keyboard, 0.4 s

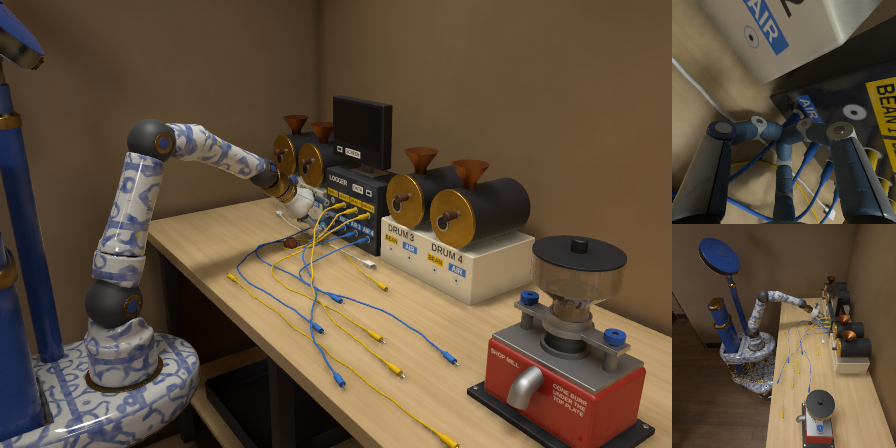R -39 558 1544, 59 70 41, 77 -32 -56, 1, tips 0 -10 133, 4 2 130, -9 5 133. Base. Camera 599, 0 34 94, 100 1 0

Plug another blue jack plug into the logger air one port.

> d6 w4
